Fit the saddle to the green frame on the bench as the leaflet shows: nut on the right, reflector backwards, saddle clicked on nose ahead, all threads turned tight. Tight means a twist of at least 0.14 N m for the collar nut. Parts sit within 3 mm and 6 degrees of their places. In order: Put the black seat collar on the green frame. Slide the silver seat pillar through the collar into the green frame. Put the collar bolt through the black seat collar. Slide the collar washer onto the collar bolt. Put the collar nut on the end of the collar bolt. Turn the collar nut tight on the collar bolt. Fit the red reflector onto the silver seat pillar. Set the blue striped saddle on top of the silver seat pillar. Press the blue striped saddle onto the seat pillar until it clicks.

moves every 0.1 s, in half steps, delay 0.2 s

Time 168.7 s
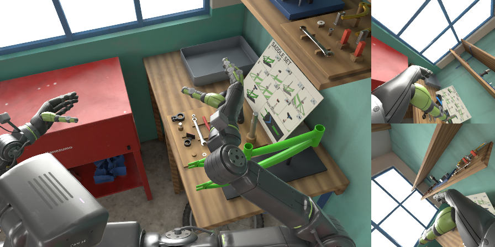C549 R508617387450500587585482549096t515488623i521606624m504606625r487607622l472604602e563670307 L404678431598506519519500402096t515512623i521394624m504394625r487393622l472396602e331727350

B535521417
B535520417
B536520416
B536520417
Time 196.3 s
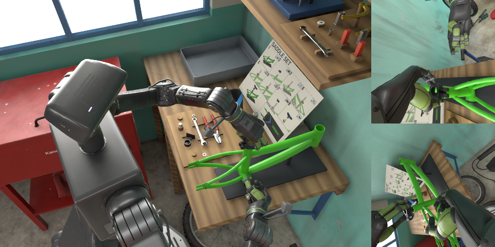C549 R542727383473500596562577518014t517526606i517567607m506544575r490540566l479539560e498714268 L544717415521594527421500562034t515478624i524430625m506429625r490457556l478458551e467703466

L498498501
hold
hold
hold
hold
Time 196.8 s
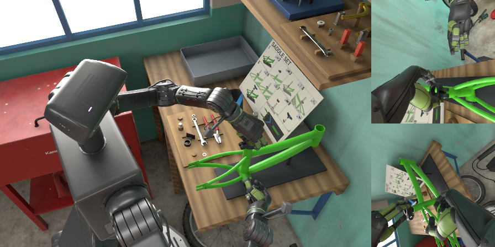C549 R542727383473500596562577518014t517526606i517567607m506544575r490540566l479539560e498714268 L544717415521594527421500562034t515478624i524430625m506429625r490457556l478458551e467703466

L494498502
Lt501475492i498512497
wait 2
L494498502499500503500
L493502505497502503500
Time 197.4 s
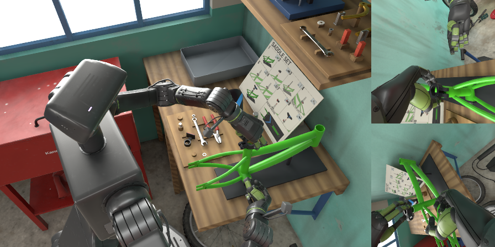C549 R542727383473500596562577518014t517526606i517567607m506544575r490540566l479539560e498714268 L543718415521594527421500562034t515478624i524430625m506429625r490457556l478458551e467703466

L491504505495502504500
L491506504493500505500
L493506503
L494508502
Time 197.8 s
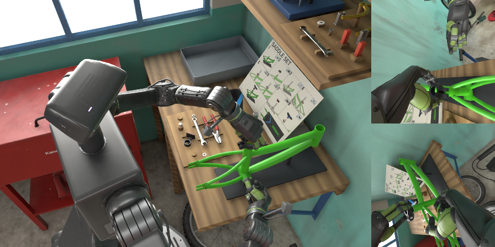C549 R542727383473500596562577518014t517526606i517567607m506544575r490540566l479539560e498714268 L542719415519595524422499562034t515478624i524430625m506429625r490457556l478458551e466704467

L496510500
L497510499
L498510501
L498496501
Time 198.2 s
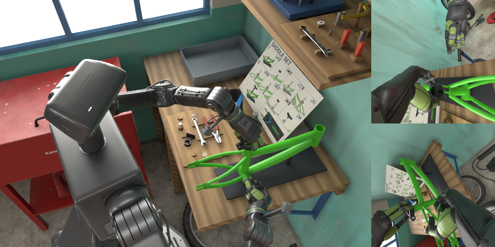C549 R542727383473500596562577518014t517526606i517567607m506544575r490540566l479539560e498714268 L542720416518596523422500562034t515478624i524430625m506429625r490457556l478458551e465705467

hold
L498498501
hold
hold
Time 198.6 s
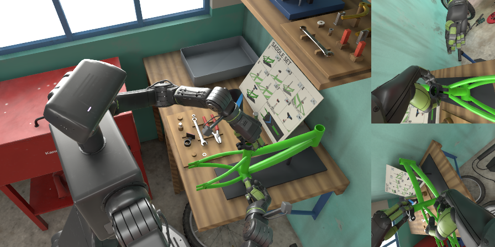C549 R542727383473500596562577518014t517526606i517567607m506544575r490540566l479539560e498714268 L542720416518596523422500562034t514478624i524430625m506429625r490457556l478458551e466705467

hold
L496498501
L496502501
L496506501
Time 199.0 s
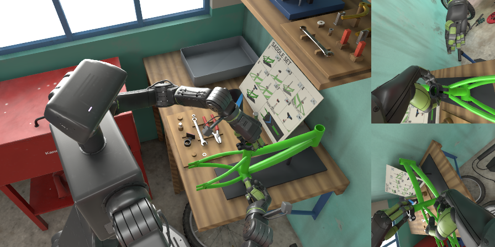C549 R542727383473500596562577518014t517526606i517567607m506544575r490540566l479539560e498714268 L542720416518596523422500562034t514478624i524430625m506429625r490457556l478458551e465705467

L496506501
L496506501
hold
L496502501
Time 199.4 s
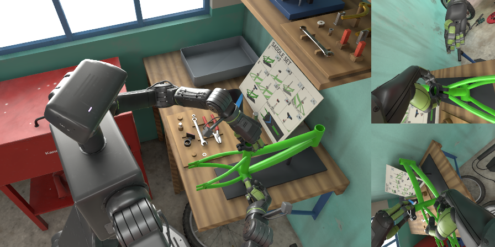C549 R542727383473500596562577518014t517526606i517567607m506544575r490540566l479539560e498714268 L542722415518596523422500562034t514478623i524430625m506429625r490457556l478458551e465706467

L496504501
L496504501
L496504501
L496506501
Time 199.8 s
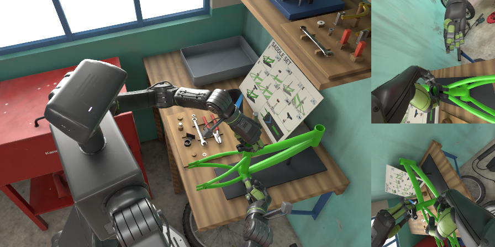C549 R542727383473500596562577518014t517526606i517567607m506544575r490540566l479539560e498714268 L542723415518596523422500562034t514478623i524430625m506429625r490457556l478458551e465706467

L496506501
L496504501
L496504501
L496506501t503475493
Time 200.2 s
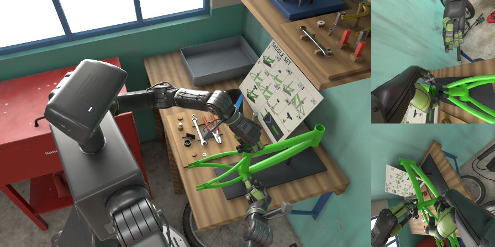C549 R542727383473500596562577518014t517526606i517567607m506544575r490540566l479539560e498714268 L542724415518596523422500562034t514478623i524430625m506429625r490457556l478458551e464707467

L496506501
L496506501
hold
hold
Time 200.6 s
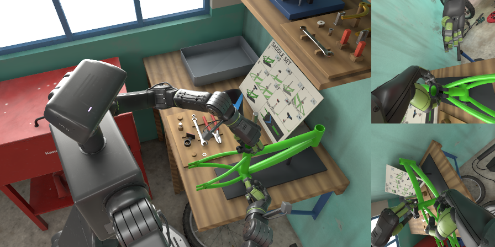C549 R542727383473500596562577518014t517526606i517567607m506544575r490540566l479539560e498714268 L542725415518596523422500562034t514478623i524430625m506429625r490457556l478458551e464708467

L496504501
L498502501
hold
L496500500
L494498500
L496500500
L494498502
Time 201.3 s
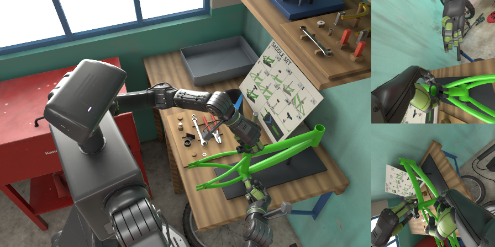C549 R542727383473500596562577518014t517526606i517567607m506544575r490540566l479539560e498714268 L542725415518596523422500562034t515478624i524430625m506429625r490457556l478458551e464708467

hold
L494500502
L494502502
L494504502
hold
L496506501
hold
L496508501
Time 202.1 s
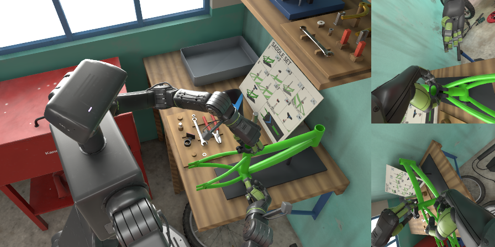C549 R542727383473500596562577518014t517526606i517567607m506544575r490540566l479539560e498714268 L542725415519596523422500562034t515477623i524430625m506428625r490457556l478458551e464708467

hold
L497506503
L497504503
L500502504
hold
L499500503
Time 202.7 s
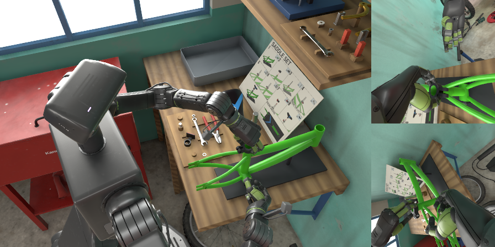C549 R542727383473500596562577518014t517526606i517567607m506544575r490540566l479539560e498714268 L542725415519596523422500562034t515478623i524430625m506428625r490457556l478458551e464708467

L501500502
hold
L500498500
L499498498
